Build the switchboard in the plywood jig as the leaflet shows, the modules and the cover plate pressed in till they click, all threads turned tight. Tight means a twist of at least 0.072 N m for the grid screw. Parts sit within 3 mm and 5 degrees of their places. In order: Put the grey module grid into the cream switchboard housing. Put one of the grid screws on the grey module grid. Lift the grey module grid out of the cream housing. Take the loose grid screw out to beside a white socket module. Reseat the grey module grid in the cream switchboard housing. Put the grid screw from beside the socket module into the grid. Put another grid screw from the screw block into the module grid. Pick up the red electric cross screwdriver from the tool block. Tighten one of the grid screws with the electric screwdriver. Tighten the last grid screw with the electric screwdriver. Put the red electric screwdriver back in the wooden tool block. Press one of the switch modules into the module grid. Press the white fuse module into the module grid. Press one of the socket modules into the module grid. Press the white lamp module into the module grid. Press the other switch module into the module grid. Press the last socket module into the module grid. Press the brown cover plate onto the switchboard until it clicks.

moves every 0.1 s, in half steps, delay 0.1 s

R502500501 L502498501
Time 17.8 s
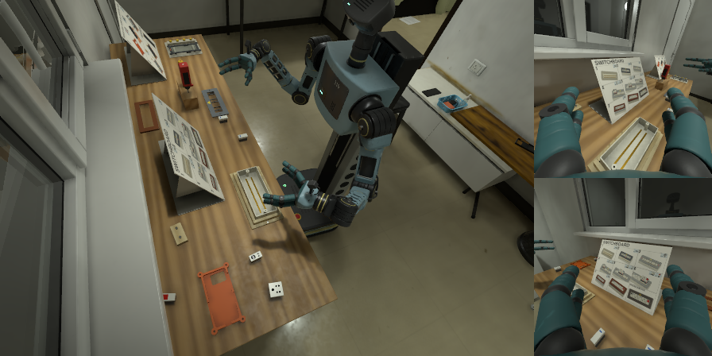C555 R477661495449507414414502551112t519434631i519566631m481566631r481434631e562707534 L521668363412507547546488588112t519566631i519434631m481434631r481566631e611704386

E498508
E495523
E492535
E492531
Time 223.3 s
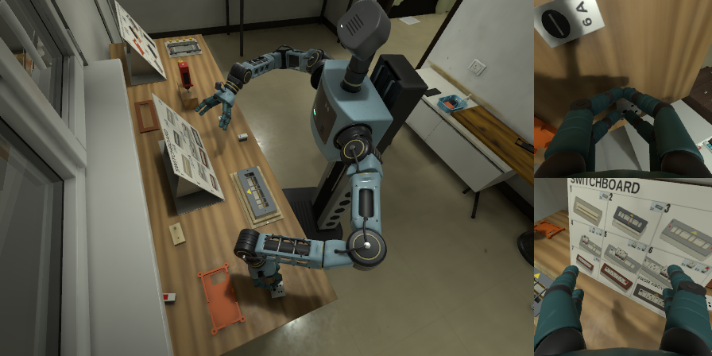C555 R456684450449553432420500560112t519434631i519566631m481566631r481434631e534666544 L520722302537591480593466517000t519506631i519493631m481489631r481510632e574651304

L477452549527480524500
L471464552532476529500
L466472554534476529500
L466476554534474529500
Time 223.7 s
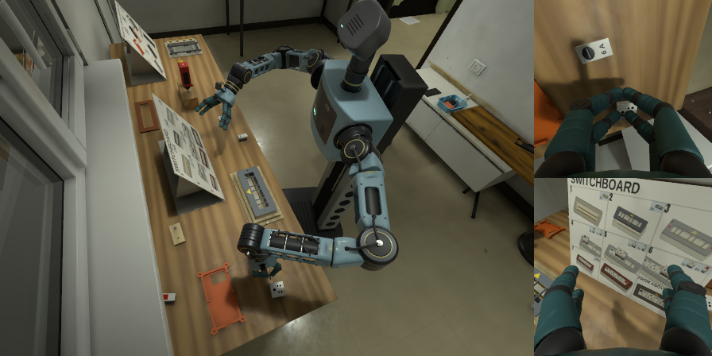C555 R457684450449553432420500560112t519434631i519566631m481566631r481434631e534666544 L517714310526596496594475523000t519506631i519493631m481489631r481510632e577647303

L466478556534474531500t500498499
L470480556534474531500i500503498
L474480559534474531500
L480482560534476531500
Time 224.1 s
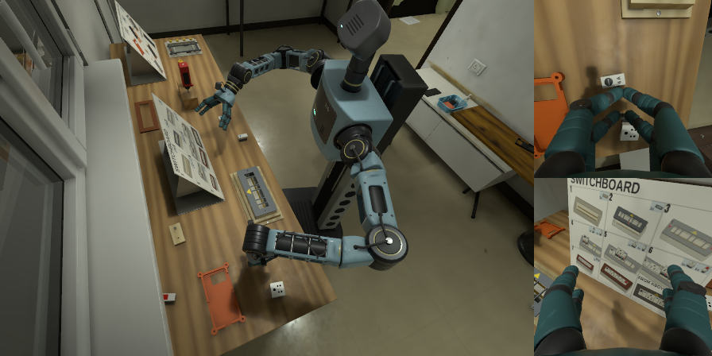C555 R457684450449553432420500560112t519434631i519566631m481566631r481434631e534666544 L511710319509598517593486533000t519506631i519493631m481489631r481510632e581643303

L485484563534476531500
L493486566534476531500
L501490569534474529500
L506490572534474529500
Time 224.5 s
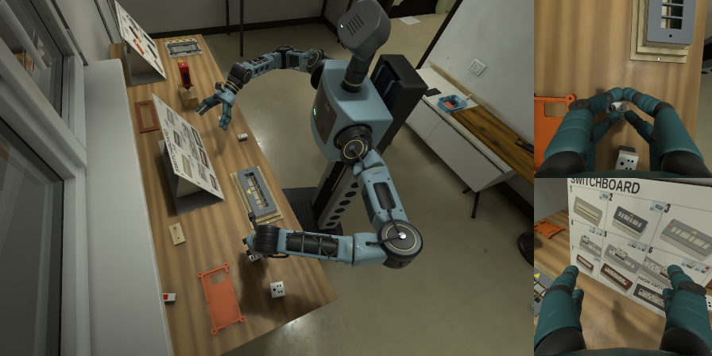C555 R457684450449553432420500560112t519434631i519566631m481566631r481434631e534666544 L507708330489593534590494543000t519506631i519493630m481489631r481510632e587637303

L512494574534474531500
L518496577534476531500
L523498580534474531500
L527498580534474531500
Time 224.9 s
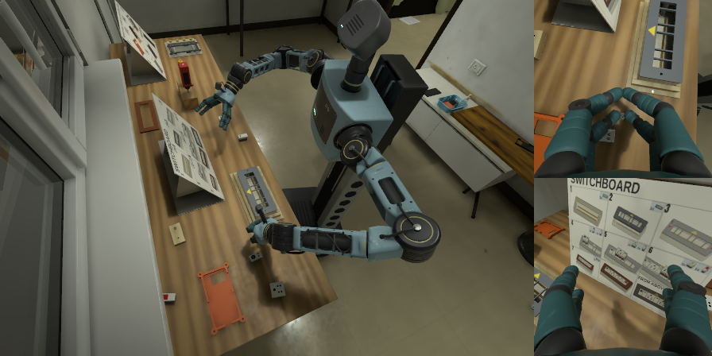C555 R457684450449553432420500560112t519434631i519566631m481566631r481434631e534666544 L508707342469582548584500555000t519506631i519493630m481489631r481510632e594630305

L529498581534474529500
L528500578532474529500
L528500578532474529500e555540512
L526506574531476526500e563570515
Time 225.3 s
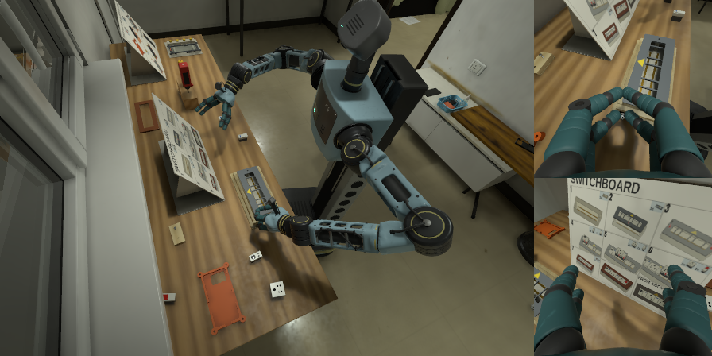C555 R457684450449553432420500560112t519434631i519566631m481566631r481434631e534666544 L512706356449565556575502566000t519506631i519493630m481489631r481510632e601628307

L520520557523482521500e551582513
Re500502500 L513536540514490514500e529578510
L507534521
hold
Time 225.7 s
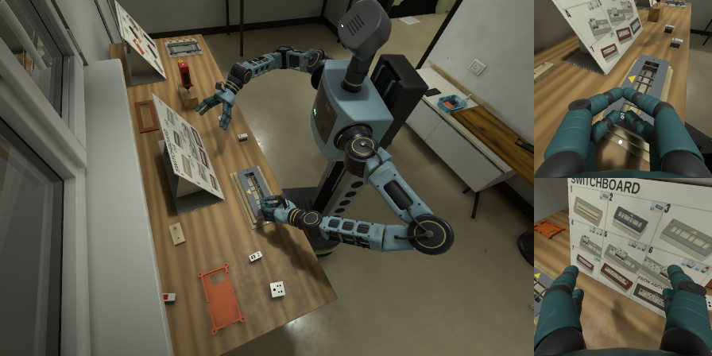C555 R457684450449553432420500560112t519434631i519566631m481566631r481434631e534666544 L515708365435549558567501575000t519506631i519493630m481489631r481510632e610639309

L503510505
hold
hold
hold
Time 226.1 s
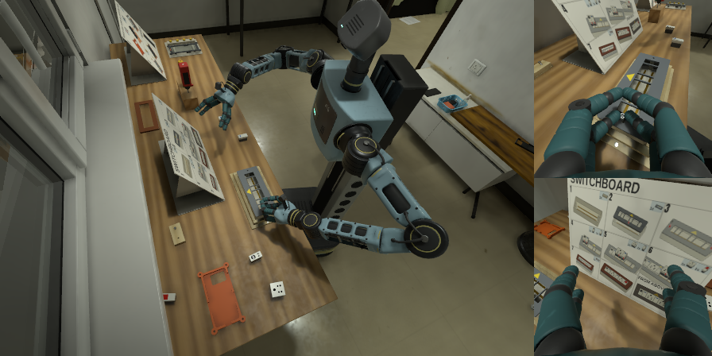C555 R457684450449553432420500560112t519434631i519566631m481566631r481434631e534666544 L515711367434548558566501575000t519506631i519493630m481489631r481510632e610642310

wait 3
L502500500500500498500
L504502501501500496500
hold
L502502500
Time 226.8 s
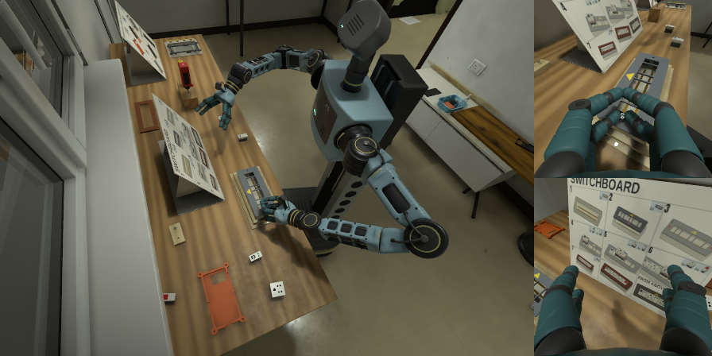C555 R457684450449553432420500560112t519434631i519566631m481566631r481434631e534666544 L515711367435549558566500575000t519506631i519493630m481489631r481510632e609642309

L502504500
L502504500
L502504500
L502506500
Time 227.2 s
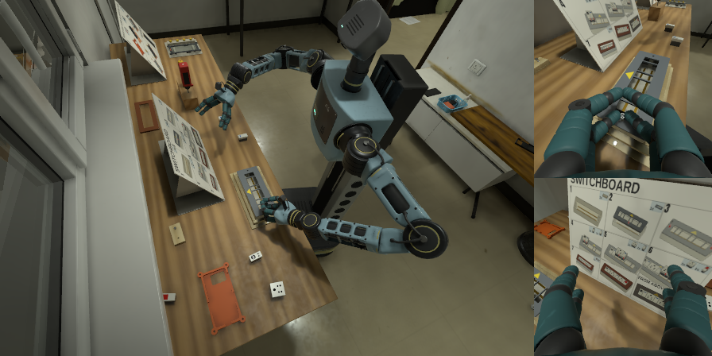C555 R457684450449553432420500560112t519434631i519566631m481566631r481434631e534666544 L515712367435549558566499575000t519506631i519493630m481489631r481510632e609642309

hold
hold
hold
hold
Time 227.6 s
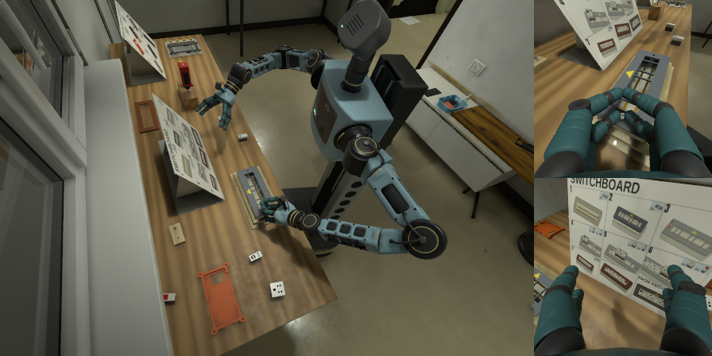C555 R457684450449553432420500560112t519434631i519566631m481566631r481434631e534666544 L515713367435549558566499575000t519506631i519493630m481489631r481510632e609643309

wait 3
L500500500
hold
L500500502
L500502502
hold
L502504500
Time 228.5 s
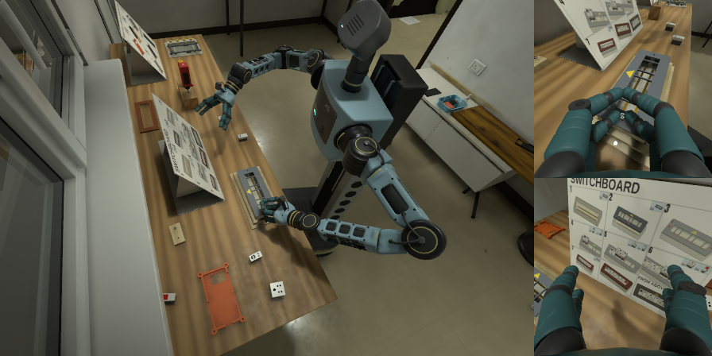C555 R457684450449553432420500560112t519434631i519566631m481566631r481434631e534666544 L515713367435549558566499575000t519506631i519493630m481489631r481510632e608643309

hold
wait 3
Lt500500499i500502499m500505498r500495498
Lt500507500i500495500m500499499r500501499
Lt500514501i500487501m500493500r500508500
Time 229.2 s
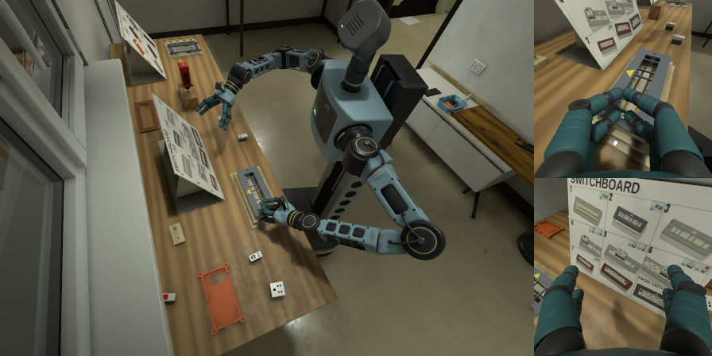C555 R457684450449553432420500560112t519434631i519566631m481566631r481434631e534666544 L515714367435549558566499575000t519506631i519493630m481489631r481510632e608643309

Lt500515501i500485501m500491500r500510500
Li500489501m500492500r500509500
Lt500504500
Lm500498500
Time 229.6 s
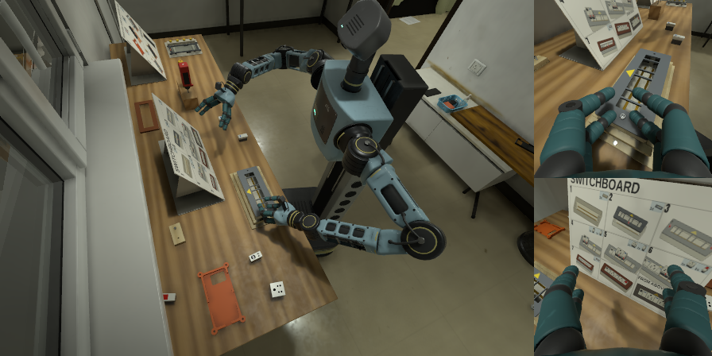C555 R457684450449553432420500560112t519434631i519566631m481566631r481434631e534666544 L515714367435549558566499575025t519521631i519480631m481482631r481518632e608643309

Lt500499500
Li500501500
hold
Lt500499500
hold
Lr500499500
hold
L500494500t500499499i500502499m500502499r500498499
L498474500t500499500i500501500m500501500r500499500
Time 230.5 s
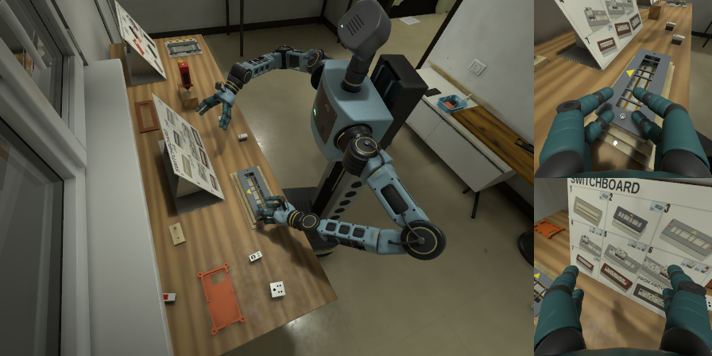C555 R457684450449553432420500560112t519434631i519566631m481566631r481434631e534666544 L515714367435549558566499575025t519520631i519480631m481480631r481520631e608643309

L490450497498498500500
L460440484498496498500
L427442470498494498500
L396454462498494498500
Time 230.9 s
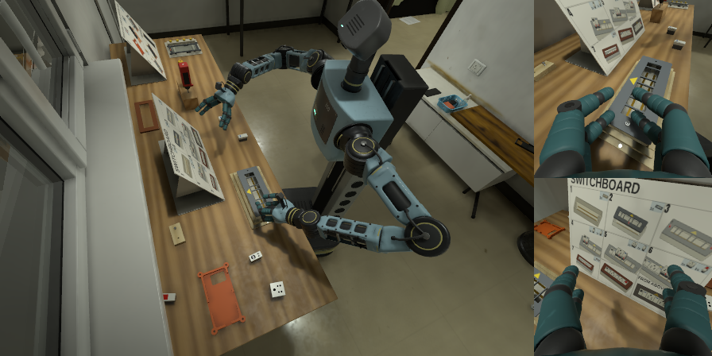C555 R457684450449553432420500560112t519434631i519566631m481566631r481434631e534666544 L512707365435550557565499576023t519519631i519480631m481481631r481519631e608639309

L380464459500492500500
L374474461500488502500
L370482464500486502500
L369492466500484502500
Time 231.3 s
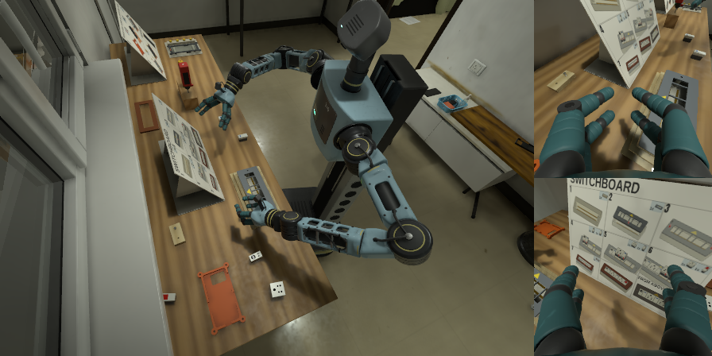C555 R456684450449553432420500560112t519434631i519566631m481566631r481434631e534666544 L492702358433552554562499578023t519519631i519480631m481481631r481519631e594637304

L367500468500482502500
L367508468500480502500
L369512468498478502500e402546509
L369516468496476499500e399540516
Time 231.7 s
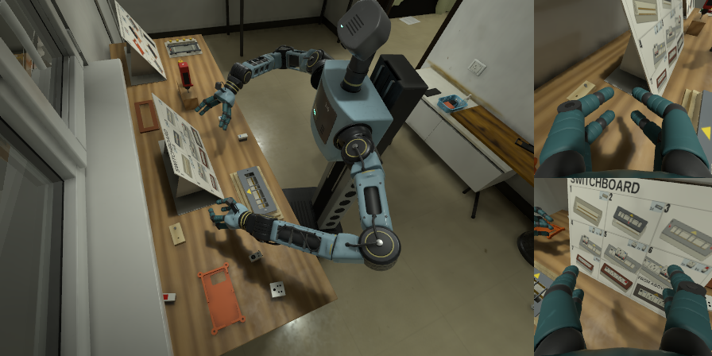C555 R457684450449553432420500560112t519434631i519566631m481566631r481434631e534666544 L470702353429551548555499583023t519519631i519481631m481481631r481519631e579646303

L369516466494472497500e396530522
L369518466495468495500
L371520470493462493500
L377530483494460497500
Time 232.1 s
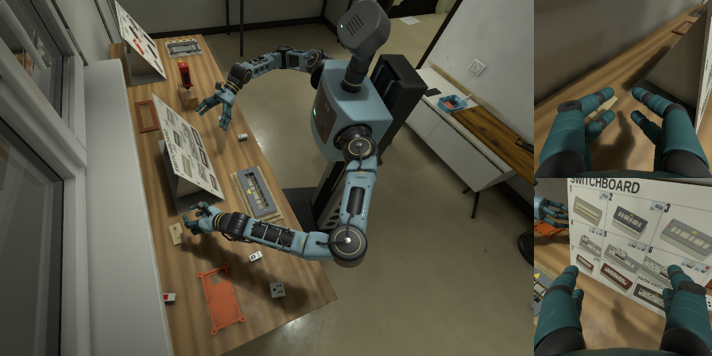C555 R457684450449553432420500560112t519434631i519566631m481566631r481434631e534666544 L448705348424554536542498591023t519519631i519481631m481481631r481519631e563652307

L389542497496460501500
L421552503497470504500
L457556504498480502500
L484540502498490502500
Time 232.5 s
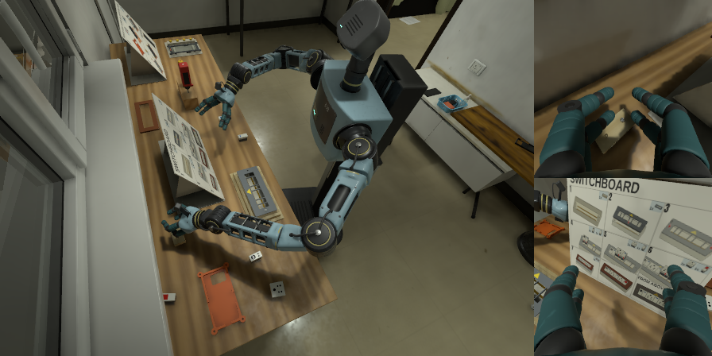C555 R456684450449553432420500560112t519434631i519566631m481566631r481434631e534666544 L431713347419555521524499597023t519519631i519481631m481481631r481519631e548660315

L496522499
hold
hold
hold
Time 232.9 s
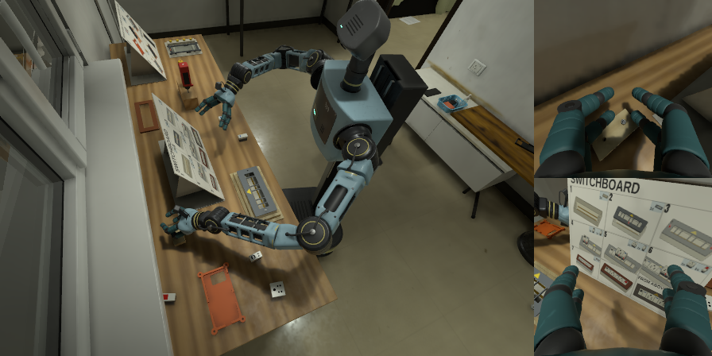C555 R457684450449553432420500560112t519434631i519566631m481566631r481434631e534666545 L430717347418554518522500598023t519519631i519481631m481481631r481519631e546664317

hold
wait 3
L506512501t500498499i500504499m500503499r500496499
L508524503t500494498i500509497m500509497r500491497
L508532503t500498499i500503499m500503499r500497499
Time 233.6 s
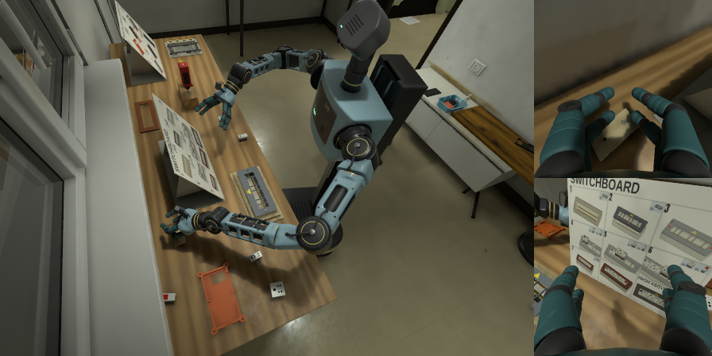C555 R457684450449553432420500560112t519434631i519566631m481566631r481434631e534666545 L430718347418554518521500598020t519518631i519482631m481482631r481518631e546664317

L506532503t500496499i500506498m500506498r500494498
Lt500501501i500499501m500499501r500501501
Lt500498500i500504499m500504499r500496499
Lt500503501i500497501m500497501r500503501
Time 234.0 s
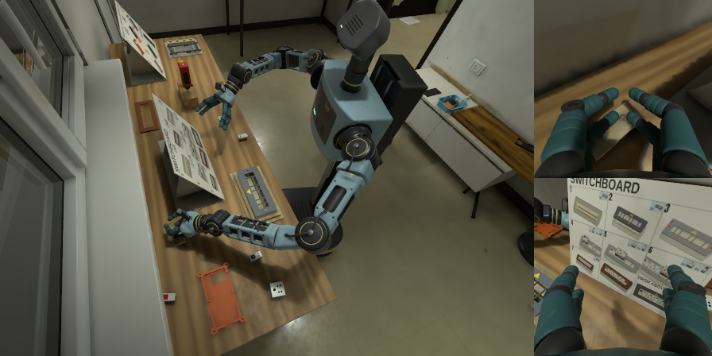C555 R457684450449553432420500560112t519434631i519566631m481566631r481434631e534666545 L431722348418554518522500598013t519515630i519487630m481486630r481513630e546666319

L502500500t500498500i500503500m500502500r500497500
Lt500502500i500497501m500497501r500503501
Lt500498499i500503499m500503499r500497499
Lt500500501i500497501m500498501r500503501
